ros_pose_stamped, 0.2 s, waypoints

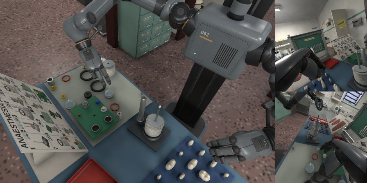R 492 -332 159, -24 11 -96, 48 88 -2, 90, tips 17 -6 123, 28 100 125, 6 100 125, -13 40 66. L 529 177 235, 23 -53 -82, -84 32 -44, 0, tips 16 -38 123, 24 -49 124, 6 -50 124, -13 -51 121. Base. Camera 849 101 723, -53 -35 -77, -62 78 7
right_pose: {position: {x: 0.4916, y: -0.3319, z: 0.1591}, orientation: {x: -0.246, y: -0.960, z: -0.022, w: 0.131}}
right_gripper: {position: 0.0897}
right_thumb: {thumb_x: 0.0171, thumb_y: -0.0061, thumb_z: 0.1234}
right_index: {index_x: 0.0284, index_y: 0.0998, index_z: 0.1246}
right_middle: {middle_x: 0.0056, middle_y: 0.1004, middle_z: 0.1248}
right_ring: {ring_x: -0.0131, ring_y: 0.0405, ring_z: 0.0663}
left_pose: {position: {x: 0.5294, y: 0.1771, z: 0.2353}, orientation: {x: 0.504, y: -0.810, z: 0.297, w: 0.045}}
left_gripper: {position: 0.0000}
left_thumb: {thumb_x: 0.0157, thumb_y: -0.0381, thumb_z: 0.1232}
left_index: {index_x: 0.0236, index_y: -0.0489, index_z: 0.1243}
left_middle: {middle_x: 0.0056, middle_y: -0.0501, middle_z: 0.1240}
left_ring: {ring_x: -0.0130, ring_y: -0.0515, ring_z: 0.1210}
base: {forward: 0.0000, left: 0.0000, turn_left: 0.000}

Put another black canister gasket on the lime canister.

right_pose: {position: {x: 0.4899, y: -0.3689, z: 0.1375}, orientation: {x: -0.326, y: -0.937, z: -0.030, w: 0.125}}
right_gripper: {position: 0.0900}
right_thumb: {thumb_x: 0.0170, thumb_y: -0.0068, thumb_z: 0.1233}
right_index: {index_x: 0.0285, index_y: 0.0998, index_z: 0.1245}
right_middle: {middle_x: 0.0056, middle_y: 0.1002, middle_z: 0.1248}
right_ring: {ring_x: -0.0133, ring_y: 0.0404, ring_z: 0.0656}
left_pose: {position: {x: 0.5294, y: 0.1772, z: 0.2353}, orientation: {x: 0.504, y: -0.810, z: 0.297, w: 0.044}}
left_thumb: {thumb_x: 0.0158, thumb_y: -0.0412, thumb_z: 0.1224}
left_index: {index_x: 0.0236, index_y: -0.0507, index_z: 0.1242}
left_middle: {middle_x: 0.0056, middle_y: -0.0499, middle_z: 0.1233}
left_ring: {ring_x: -0.0135, ring_y: -0.0521, ring_z: 0.1211}
